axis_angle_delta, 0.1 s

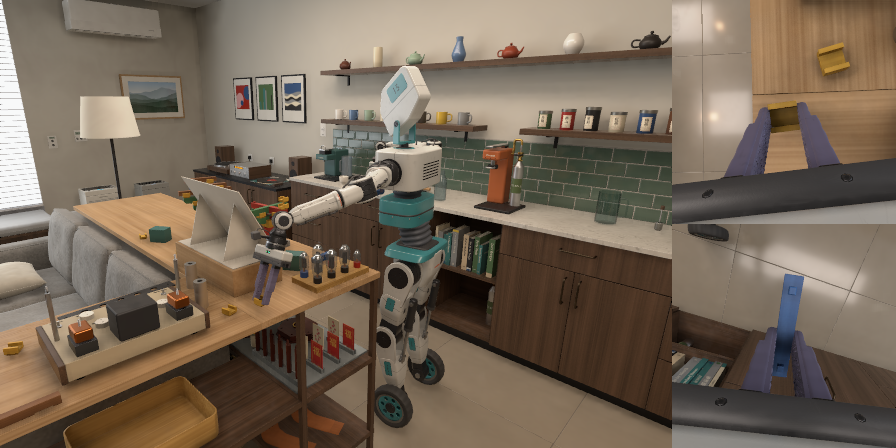R 430 -419 138, 0 0 -100, 100 -1 0, 19. L 102 892 50, 3 40 -92, 100 -7 0, 33. Base. Camera -805 1749 661, 56 -78 -28, -81 -58 0

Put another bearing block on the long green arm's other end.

right position: 0.0 0.0 0.0; gripper: 0.8
left position: 0.4 -1.3 4.9; rotation: 0.00 0.00 -1.00 5.0; gripper: 2.1
base: 0.0 0.0 0.0
